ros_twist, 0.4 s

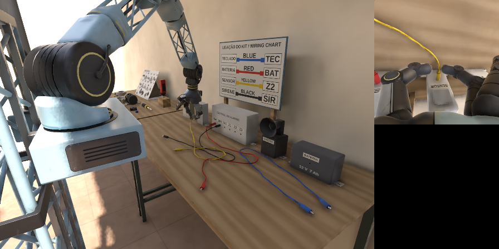R 629 536 68, 4 18 -98, -13 98 18, 20, tips 0 -22 158, 30 125 156, 0 21 160, -30 124 157. Camera 78 -540 451, 41 85 -34, 89 -45 -5

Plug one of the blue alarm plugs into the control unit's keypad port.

twist: {linear: {x: -0.051, y: -0.165, z: 0.015}, angular: {x: 0.01, y: -0.08, z: -0.44}}
gripper: {position: 0.020}
thumb: {thumb_x: 0.000, thumb_y: 0.000, thumb_z: 0.000}
index: {index_x: 0.000, index_y: 0.000, index_z: 0.000}
middle: {middle_x: 0.000, middle_y: 0.000, middle_z: 0.000}
ring: {ring_x: 0.000, ring_y: 0.000, ring_z: 0.000}
